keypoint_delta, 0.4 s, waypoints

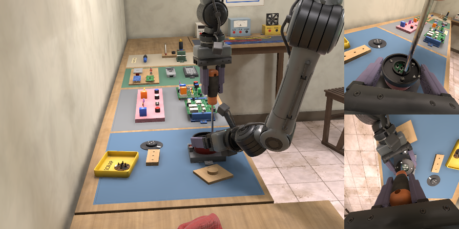R 100 329 1135, 0 100 1, -97 0 -25, 33. L 87 487 1152, -48 31 82, 86 0 51, 81. Base. Camera 544, -1 33 94, 100 4 0

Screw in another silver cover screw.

R501501500474501514523500482 L500500500492500496507500505
